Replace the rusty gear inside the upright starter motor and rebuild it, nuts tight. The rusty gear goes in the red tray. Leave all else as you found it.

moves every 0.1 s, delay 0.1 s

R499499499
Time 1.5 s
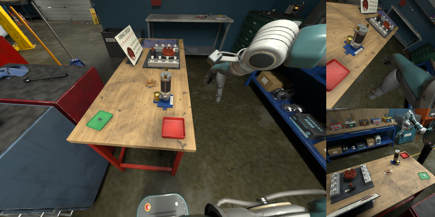C548 R552571334500600500492500600096t515488623i521606624m504606625r487607622l472604602e608506250 E495548

E490501
E464502
E430503
E401504
E389505
E399505
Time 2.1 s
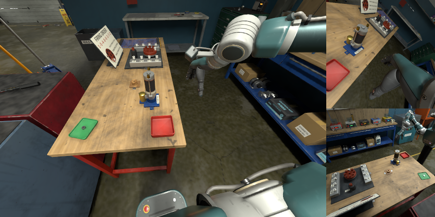C549 R528571342500600500471500596096t515488623i521606624m504606625r487607622l472604602e601506272 E483549

E429504
hold
hold
hold
hold
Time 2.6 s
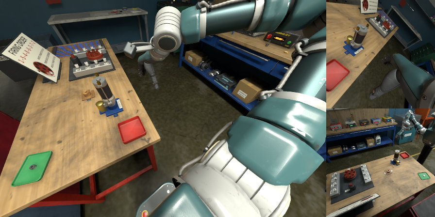C550 R486570345500600500439500579096t515488623i521606624m504606625r487607622l472604602e579505305 E462550

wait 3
R500497498
R500493498e502495500
R499486498e501488501
R499480499e501481501
R499476499e502479500
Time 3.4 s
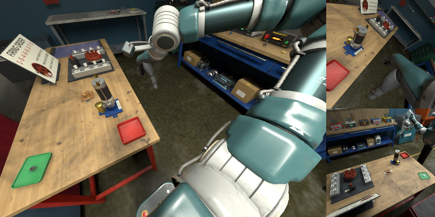C550 R485570345500600500439500579096t515488623i521606624m504606625r487607622l472604602e579505305 E462550

R500471499e502478499
R500473498e502479499
R500476498e502480500
R500479498e502480501
R500477499e502479501
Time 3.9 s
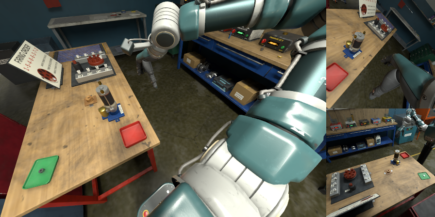C550 R485569345500600500439500579096t515488623i521606624m504606625r487607622l472604602e579505305 E462550

R500477498e502479501
R500476498e502479500
R499476498e501479500
R499478499e501480500
R500480499e501481501
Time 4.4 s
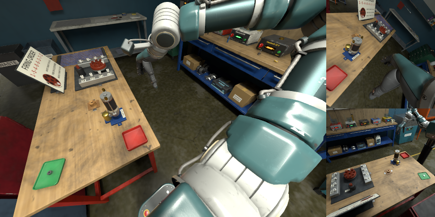C550 R485569345500600500439500579096t515488623i521606624m504606625r487607622l472604602e579505304 E462550

R500478498e502481501
R500477498e502480501
R499477498e502479500
R500478498e502480500
R500477498e502480500
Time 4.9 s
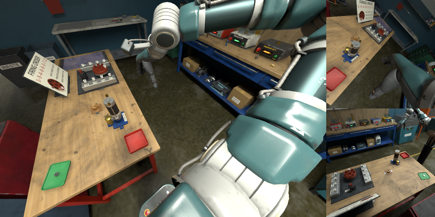C550 R485569345500600500439500579096t515488623i521606624m504606625r487607622l472604602e579505304 E462550

R500477498e502480501
R499481498e501480502
R499486498e501483502
R500492499e501491502
hold
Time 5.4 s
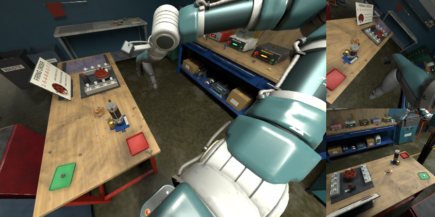C550 R485570345500600500439500579096t515488623i521606624m504606625r487607622l472604602e578505305 E462550

R500499498
hold
hold
R499499498
B500499502
B499496506
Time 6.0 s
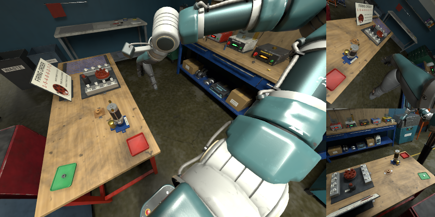C550 R485571345500600500439500579096t515488623i521606624m504606625r487607622l472604602e578505305 E462550

B497491513
B495486521
B494481528
B493476534
B492471540
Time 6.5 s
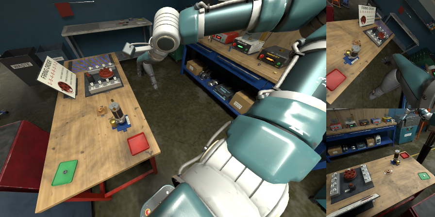C550 R485571345500600500439500579096t515488623i521606624m504606625r487607622l472604602e579506305 E462550

B491468547
B491464553
B490461558
B489457562
B488454566
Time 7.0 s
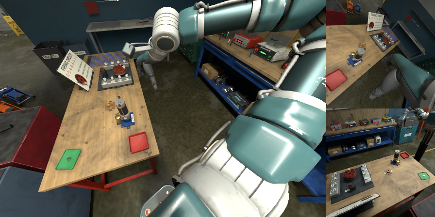C550 R485571345500600500439500579096t515488623i521606624m504606625r487607622l472604602e579506305 E462550

B488451570
B487449574
B487448576
B487446578
B487445580
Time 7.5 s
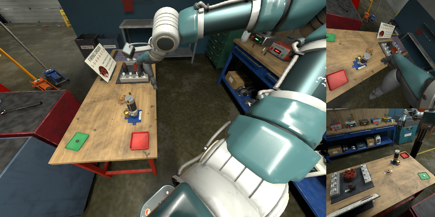C550 R485571345500600500439500579096t515488623i521606624m504606625r487607622l472604602e578505305 E462550

B487444581
B487445581
B487445580
B486445580
B486446578
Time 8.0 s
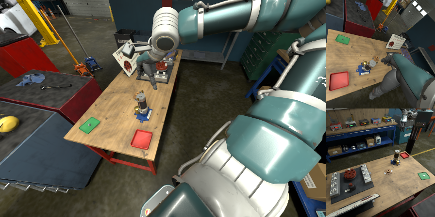C550 R485571345500600500439500579096t515488623i521606624m504606625r487607622l472604602e578505305 E462550

B487448575
B488450572
B488453569
B489455566
B489459561
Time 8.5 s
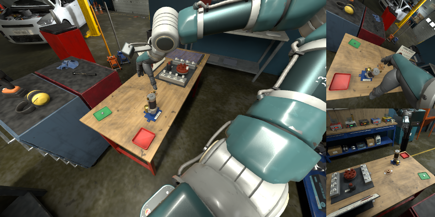C550 R485571345500600500439500579096t515488623i521606624m504606625r487607622l472604602e578505305 E462550

B490462556
B490466550
B492469544
B492474538
B494478532
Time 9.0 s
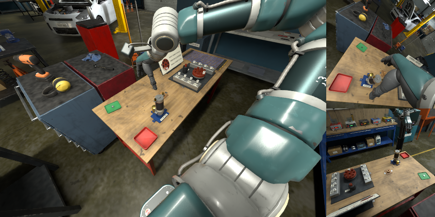C550 R485571345500600500439500579096t515488623i521606624m504606625r487607622l472604602e578505305 E462550

B495483526
B496487519
B497493511
B499496506
B502492512
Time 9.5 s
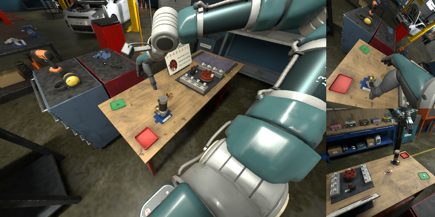C550 R485571345500600500439500579096t515488623i521606624m504606625r487607622l472604602e578505305 E462550

B506482528
B510471546
B513464557
B513463558
B512468551
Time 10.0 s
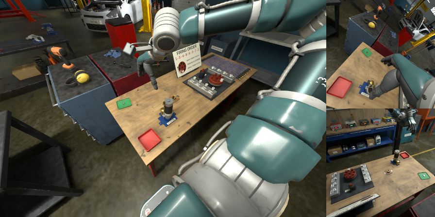C550 R485571345500600500439500579096t515488623i521606624m504606625r487607622l472604602e579506306 E462550

B508478535
B504490516
hold
hold
hold
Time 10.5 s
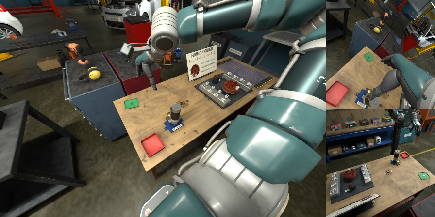C550 R485571344500600500439500579096t515488623i521606624m504606625r487607622l472604602e578505303 E462550

hold
hold
hold
hold
hold
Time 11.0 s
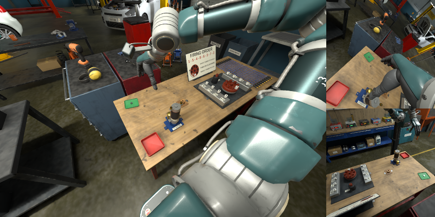C550 R485571345500600500439500579096t515488623i521606624m504606625r487607622l472604602e578505305 E462550

hold
hold
Rm500499500
Ri498500500m500485500r500492501l500499501
Ri496500500m500453485r500462496l502480507
Ri495500500m501445465r502437471l505448498
